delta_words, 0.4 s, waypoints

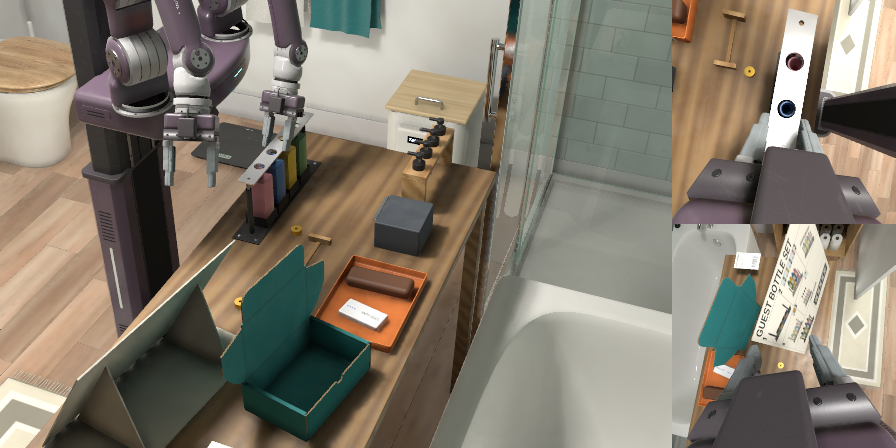R -277 954 1397, -4 84 -55, -100 0 8, 69. L -149 1159 1852, -17 89 -42, -93 0 38, 41. Base. Camera 2145, 0 60 80, 100 0 0

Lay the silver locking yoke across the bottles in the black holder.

R right 1 tipaway 0 L left 3 down 2 away 2 tipaway 0 close 15
